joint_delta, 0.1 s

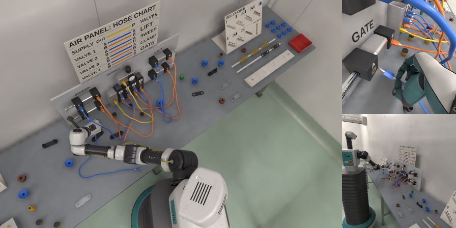R joints 35 21 48 -24 -98 143, 447 -566 930, 20 -35 -91, -87 -50 0, 0, tips 18 36 106, 20 51 109, 7 44 66, -10 42 59, -22 41 53. Torso joints 463. Base. Camera 199 23 2301, -16 -41 -90, -98 14 11

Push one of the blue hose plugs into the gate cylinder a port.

R514496497493491494500t500504498i500495496m500500501r500500500l501500500 B500500500
